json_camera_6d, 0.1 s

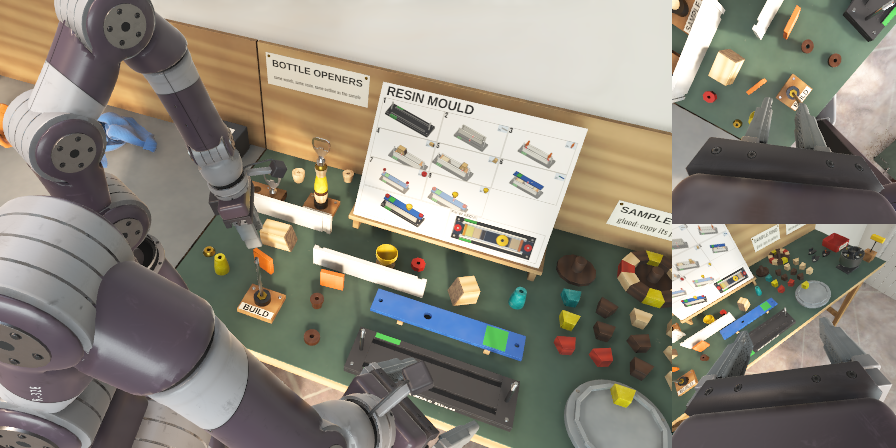R 119 213 656, 67 3 75, 60 56 -56, 94. L -157 18 1035, 20 66 73, 7 73 -68, 34. Base. Camera 961, 2 -68 -73
{"right": {"position": [0.119, 0.213, 0.656], "rotation": [0.439, -0.826, -0.354, 0.604, 0.563, -0.564], "gripper": 0.094}, "left": {"position": [-0.157, 0.018, 1.035], "rotation": [0.977, -0.187, -0.098, 0.072, 0.732, -0.677], "gripper": 0.034}, "base": [0.000, 0.000, 0.000]}

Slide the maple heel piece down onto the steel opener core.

{"right": {"position": [0.119, 0.212, 0.657], "rotation": [0.439, -0.826, -0.353, 0.603, 0.563, -0.565], "gripper": 0.094}, "left": {"position": [-0.149, -0.026, 1.067], "rotation": [0.973, -0.186, -0.136, 0.046, 0.734, -0.678], "gripper": 0.034}, "base": [0.000, 0.000, 0.000]}
